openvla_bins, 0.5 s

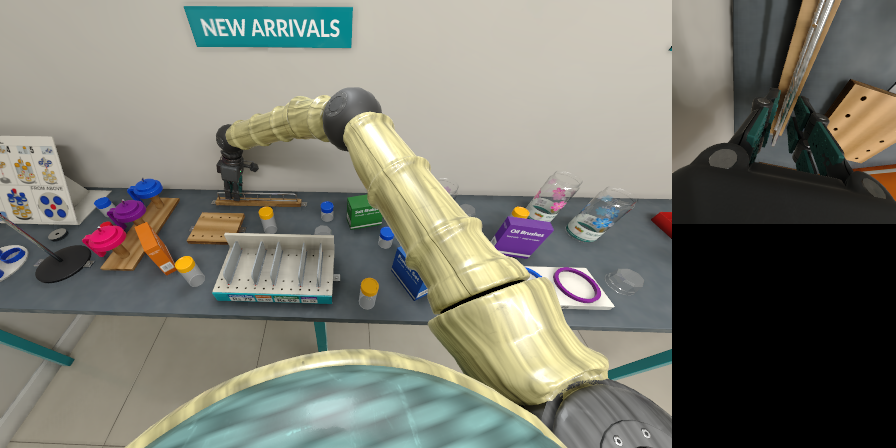R -387 -117 970, -25 65 72, -4 73 -68, 22. Base. Camera 682, 0 -68 -73

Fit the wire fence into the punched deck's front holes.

128 130 130 128 128 128 0 128 128 128
